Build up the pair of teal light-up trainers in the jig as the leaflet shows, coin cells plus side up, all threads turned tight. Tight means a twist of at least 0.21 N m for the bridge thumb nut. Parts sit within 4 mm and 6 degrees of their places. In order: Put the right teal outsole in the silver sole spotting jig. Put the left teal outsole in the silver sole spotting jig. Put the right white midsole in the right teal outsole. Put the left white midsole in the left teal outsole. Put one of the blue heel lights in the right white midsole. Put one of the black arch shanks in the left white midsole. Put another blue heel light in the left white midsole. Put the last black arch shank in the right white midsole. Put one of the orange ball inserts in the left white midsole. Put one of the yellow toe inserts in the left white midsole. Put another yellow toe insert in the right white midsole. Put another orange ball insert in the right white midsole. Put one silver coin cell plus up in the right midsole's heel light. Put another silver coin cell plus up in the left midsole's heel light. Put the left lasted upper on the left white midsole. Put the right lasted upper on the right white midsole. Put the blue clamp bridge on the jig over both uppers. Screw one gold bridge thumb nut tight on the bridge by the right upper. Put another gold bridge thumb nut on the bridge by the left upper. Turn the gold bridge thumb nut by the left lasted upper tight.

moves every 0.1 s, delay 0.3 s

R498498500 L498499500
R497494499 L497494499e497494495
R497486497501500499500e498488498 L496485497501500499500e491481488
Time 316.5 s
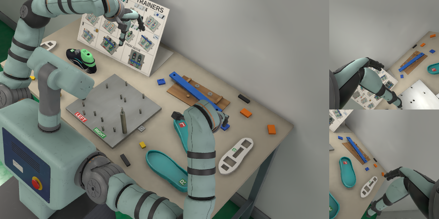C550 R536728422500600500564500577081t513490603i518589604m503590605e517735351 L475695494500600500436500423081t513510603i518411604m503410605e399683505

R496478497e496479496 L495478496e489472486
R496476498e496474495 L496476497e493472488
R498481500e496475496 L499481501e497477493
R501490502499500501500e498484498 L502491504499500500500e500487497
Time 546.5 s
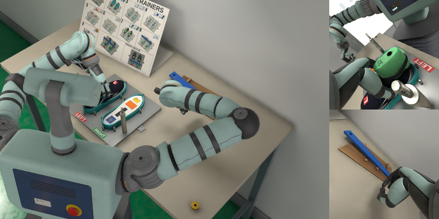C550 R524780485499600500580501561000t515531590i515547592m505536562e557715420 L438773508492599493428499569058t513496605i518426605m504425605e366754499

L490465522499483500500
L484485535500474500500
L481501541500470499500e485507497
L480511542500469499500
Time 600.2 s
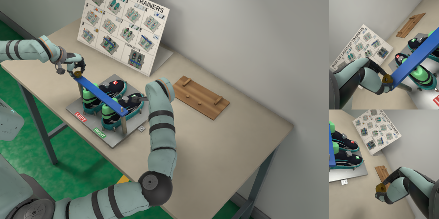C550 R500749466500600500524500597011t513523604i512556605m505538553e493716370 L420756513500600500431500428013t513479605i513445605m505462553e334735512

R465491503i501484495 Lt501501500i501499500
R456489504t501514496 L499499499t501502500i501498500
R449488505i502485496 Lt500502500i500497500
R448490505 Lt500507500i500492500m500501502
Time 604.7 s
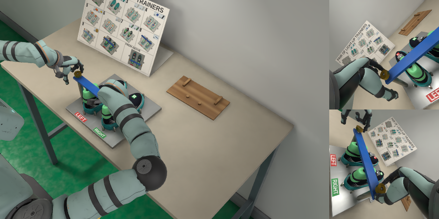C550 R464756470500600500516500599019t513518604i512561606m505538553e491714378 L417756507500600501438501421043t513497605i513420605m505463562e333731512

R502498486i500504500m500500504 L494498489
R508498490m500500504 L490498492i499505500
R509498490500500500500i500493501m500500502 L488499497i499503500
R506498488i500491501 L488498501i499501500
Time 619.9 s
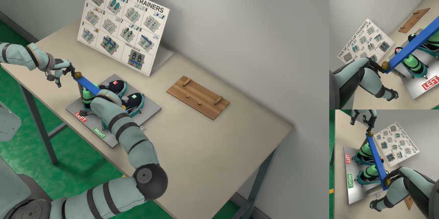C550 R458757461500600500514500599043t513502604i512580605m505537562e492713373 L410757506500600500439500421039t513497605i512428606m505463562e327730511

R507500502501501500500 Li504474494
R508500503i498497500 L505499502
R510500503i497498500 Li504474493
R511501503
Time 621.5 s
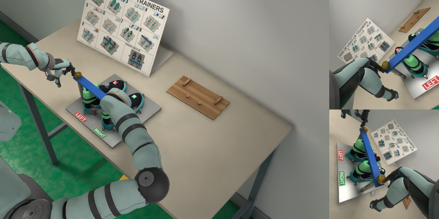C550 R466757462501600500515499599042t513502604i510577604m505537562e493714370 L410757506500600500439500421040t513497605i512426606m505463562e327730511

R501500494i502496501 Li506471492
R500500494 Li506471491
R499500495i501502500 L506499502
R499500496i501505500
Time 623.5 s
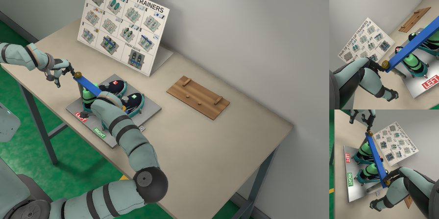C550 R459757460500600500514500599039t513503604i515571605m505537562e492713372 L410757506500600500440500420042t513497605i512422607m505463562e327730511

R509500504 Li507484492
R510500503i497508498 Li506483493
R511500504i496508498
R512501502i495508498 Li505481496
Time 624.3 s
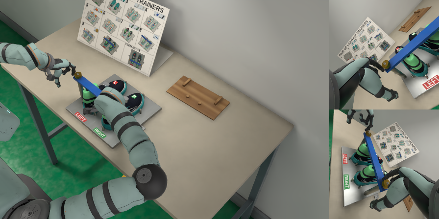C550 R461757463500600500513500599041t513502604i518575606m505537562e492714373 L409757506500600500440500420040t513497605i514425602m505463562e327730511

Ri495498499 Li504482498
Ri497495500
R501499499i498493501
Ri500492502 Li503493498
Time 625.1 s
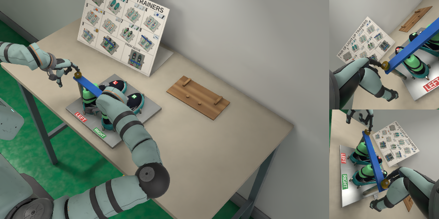C550 R462757464500600500514500599045t513503604i509582604m505537562e492714374 L411758507500600499440500420049t513497605i517407602m505463562e327730511

R507490513t500499500i501497501 L514490507t500491499
R507501513t500501500i501492501m500500499 L519495511t500499500i499508501
R505510508i500494500m500500501 L520499512t500499500i500502500
R502512503501501500500i500491500 L514505508t500498500i500506500
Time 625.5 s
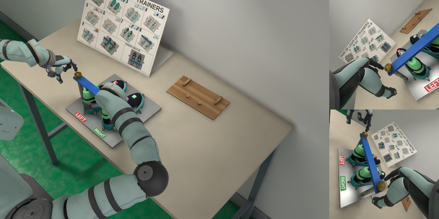C550 R463752466500600500515500599033t513513604i513579605m505537562e490712376 L412753508499600500440499420035t513488605i513417605m505463562e330728511

R499510499t500502500i500491499m500500501 L506510502501501499500t500499500i500509500
R498505498t500503500i500490500 L501511499t500499500i500511500
Rt500503500i500495500 L500509499t500498500i500510500
Rt500501500i500498500 L500506499t500501500
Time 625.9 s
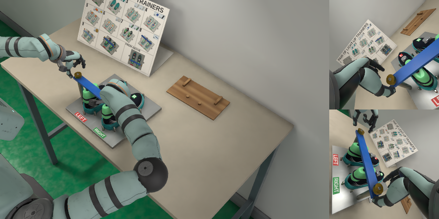C550 R465756470500600500516500599028t513513604i513570606m505537563e491715378 L420755512499600499440499420030t513486605i513423606m505463562e336731512

Rt500507499i500493499m500500498 Lt500494499
R500499499t500499500i500498500m500500499 Lt500500499i500502500
Rt500505499i500494499 Lt500499500i500504500
Rt500499500i500502500m500500501 Lt500495499i500509498m500500499
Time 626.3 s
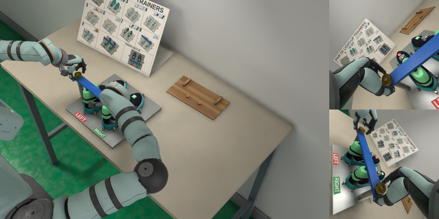C550 R464757470500600500516500599022t513515604i513563605m505537563e491715378 L420758512499600500439500421024t513485605i513434606m505463562e335733512

Rt500501500i500499500 Lt500499500i500503499m500500501
R499499498t500503501i500501501 L499497498t500500501i500502500
Ri500501500 L499497497t500498501i500502501m500500501
Rt500504500
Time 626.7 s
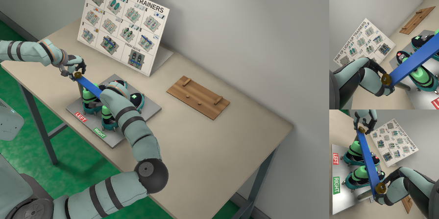C550 R464758470500600500516500599018t513518604i513560605m505537562e491715378 L420758512500600500439500421017t513481604i513440605m505463562e335733512

R499498499t500505500 Lt500495500i500505500
Rt500505500 L499498499t500494500i499500500
Ri500501500 Li500499500
Rt500501499i500499500 Lt500496499i500507499
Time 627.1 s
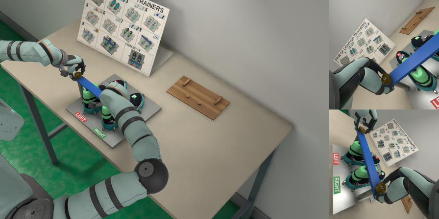C550 R464758470500600500516500599015t513521605i513561605m505537562e491715378 L420758512500600500439500421015t513479605i513441606m505464563e335733512

R499499499500501500500t501510497i501490498m500500499 L499498499500501500500t501486495i502519494m500500498
R500499499500512500500t501515494i502484496m500500497 L500498499500512500500t502476490i504529489m500500497
R499498499500524500500t501515495 L500498499500524500500t503473488i506531486
R499498499500529500500t501516495i501486497m500500497 L499498498500529500500t503472488i505529487m500500497e490520500
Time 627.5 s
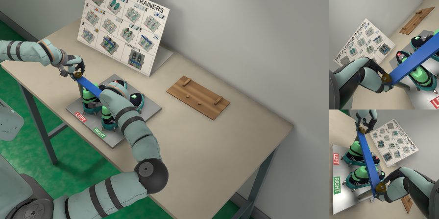C550 R464758469500600500516500599013t513524605i513561605m505537562e491715378 L420758512499600500439500421011t513476605i513441606m505464563e335733512

R499498499500531500500t503517494i501485496m500500497 L499498498500531500500t500473488m500500497
R500498498500531499500t506520493i501482495 L500498497499531500500t498474489
R501498498500531499500t509523491i502480493m500500497 L500498496499531500500t495474489m500500497
R501498497500531500500t511526490i502477492 L501498496500532500500
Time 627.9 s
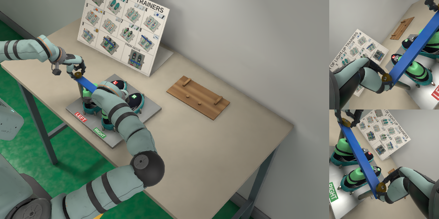C550 R464758470499600500549500587010t509525604i514558605m505537559e486707383 L420758512499600500415499447009t518475604i512443605m505463559e330739512

R500498497500530500500t513528488i502476491m500500498 L501498495500531500500t492475489m500500497
R498497498500519500500i502478491m500500498 L500498496499520500500
R498497500500507500500t513526488m500500498 L499498496499508500500t494475489m500500498
hold
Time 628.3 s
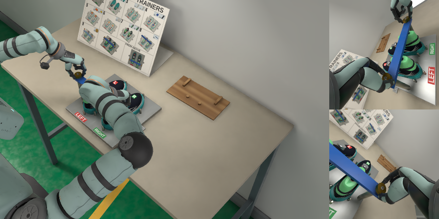C550 R465758469500600500583500555007t507527603i514555604m505537556e478699391 L420758513499600501400499491008t523474604i512442606m505463556e330744511

R498497499
R498497499500501500500t515526488i504480492m500501499 Lm500499499
R498497499500504500500
R498498500500508500500
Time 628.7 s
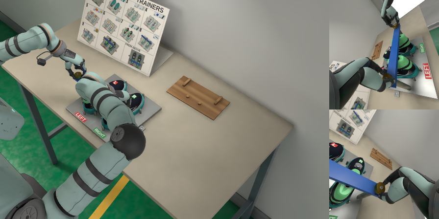C550 R465758469500600500589500545006t506528603i513555604m505537554e476698392 L420758513500600501400500502008t525473603i512442606m506463554e330745511

R497498500500510500500
R497497501501510500500t516525488i501479491
R498497501501506501500
Rt518525488
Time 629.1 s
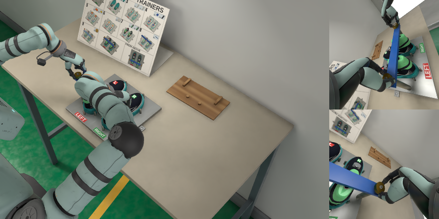C550 R465758469500600499593500537006t507528603i516555604m505538553e473696394 L420758513500600501400500502008t525473603i512442606m505462553e330745511

hold
hold
Rt519526487
hold
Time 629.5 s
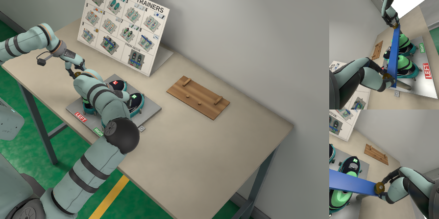C550 R465758469500600500595500530006t506528603i516555604m505538553e472695395 L420758513500600501400500502008t526472603i512442606m505462553e330745511

L499498495
hold
Rt514522491i500482493 Lt494476490
Rt507508498i500493498 Lt493483494i505524491m500500502
Rt500499500i500501500 Lt490498499i502510497m500500505
Rt501499500 Lt489510501i501498499m500501509
Rt502499500i501502500 Lt488512501i501496499
R498498499t503498500i501502500 Lt487512501i501497500
R498498499t503494500i500505500m500500501 Li501499500
R499491499t507489501i499508501m500499504 L500491499t497502500
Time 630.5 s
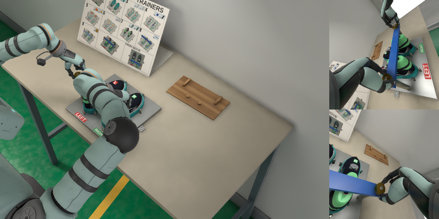C550 R464758470500600500595500530009t504526603i516557605m505538553e472695395 L420758512500600501400500502017t518480604i512438605m506464560e331745511

R500481499t508489501i497508500m500500505 L499480499t501499500e508494501
R502470493t505495501i497504500m500500505 L494469500i500501500
R504462484i497499500m500500505 L487461501
R508462470i499497500m500499504 L473461504
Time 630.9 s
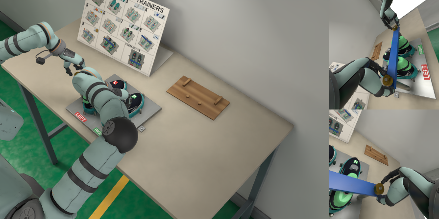C550 R464754470500600500595500530022t510517604i515565605m505537556e471694395 L420754512499600500400499503023t511486604i513437605m505463562e332743512

R511467459m500499503 L460467508
R512472458t501501500i500498500 L458472509
R511477462m500500501 L463476508
R509483471 L473482506
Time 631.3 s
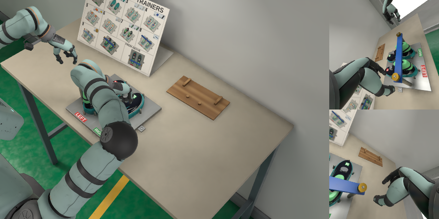C550 R468738458500600501595500530022t512515604i513564605m505537561e473686381 L408739515500600500400500503022t513484604i513438605m505463562e324734511

R506488481 L482488504
R504494490 L491493502
hold
hold
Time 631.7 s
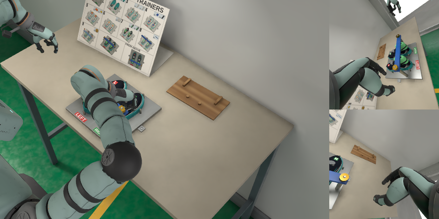C550 R471731446500600501595500530021t513516604i513563605m505536562e476683368 L396731518500600500400500503021t513484604i513438605m505463562e314728508

hold
hold
hold
hold
hold
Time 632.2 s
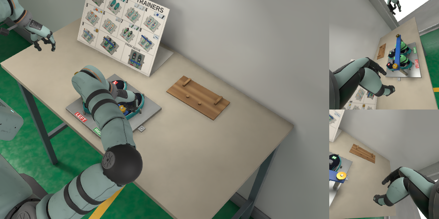C550 R471731445500600500595500530021t513516604i513563605m505536562e476683367 L395730518499600500400499503021t513484604i513438605m505463562e314728507

L499499498
hold
L500498498
hold
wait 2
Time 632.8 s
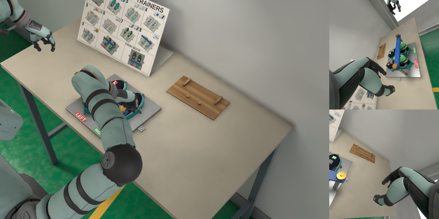C550 R471731445500600500595500530021t513516604i513563605m505536562e476683367 L395731518499600500400499503021t513484604i513438605m505463562e314728507

hold
hold
hold
hold
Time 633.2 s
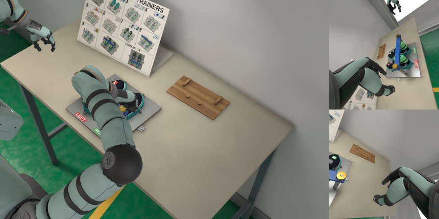C550 R472731445500600500595500530021t513516604i513563605m505536562e476683367 L395731518499600500400499503021t513484604i513438605m505463562e314728507

hold
hold
hold
hold
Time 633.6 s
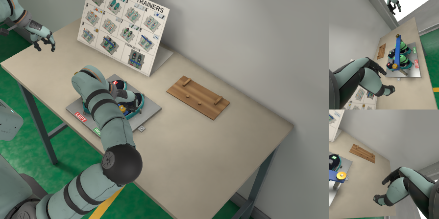C550 R471731445500600500595500530021t513516604i513563605m505536562e476683367 L395731518499600500400499503021t513484604i513438605m505463562e314728507

done
